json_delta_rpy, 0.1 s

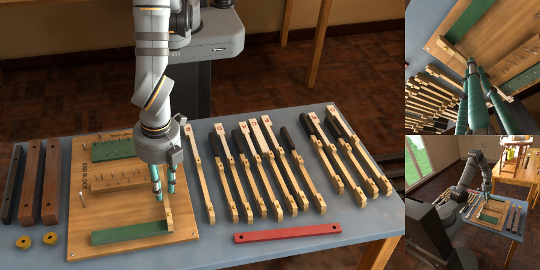R 550 -122 57, -1 0 -100, 0 -100 0, 26. Base. Camera 1219 -150 840, -72 14 -67, 19 98 0

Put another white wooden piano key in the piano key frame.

{"arm": {"position": {"x": 0.2, "y": -0.1, "z": 6.3}}}
